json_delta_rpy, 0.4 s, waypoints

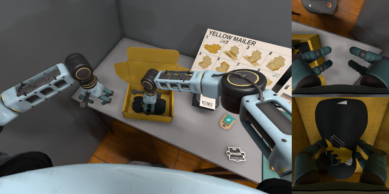R 456 21 820, -2 1 -100, 100 -1 -2, 76, tips 19 -46 131, 19 47 131, -19 47 131, -19 -47 131. L 395 250 936, 0 0 -100, 3 100 0, 36, tips 19 26 110, 19 -26 110, -19 -26 111, -19 26 111. Base. Head 6 59. Camera 121 9 1468, 51 5 -86, 10 -99 0

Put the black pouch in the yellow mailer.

{"right": {"position": {"x": 0.1, "y": 0.0, "z": 0.3}, "grip": 1.00, "thumb": {"thumb_x": 0.0, "thumb_y": -25.6, "thumb_z": -2.7}, "index": {"index_x": 0.0, "index_y": 26.0, "index_z": -3.2}, "middle": {"middle_x": 0.0, "middle_y": 27.1, "middle_z": -3.8}, "ring": {"ring_x": 0.0, "ring_y": -26.1, "ring_z": -4.3}}, "left": {"position": {"x": 0.0, "y": 0.1, "z": -0.1}, "thumb": {"thumb_x": 0.0, "thumb_y": 1.6, "thumb_z": 0.2}, "index": {"index_x": 0.0, "index_y": -0.3, "index_z": 0.1}, "middle": {"middle_x": 0.0, "middle_y": -0.2, "middle_z": 0.6}, "ring": {"ring_x": 0.0, "ring_y": 0.7, "ring_z": -0.5}}, "head": {"pan": 0.2, "tilt": -0.1}}
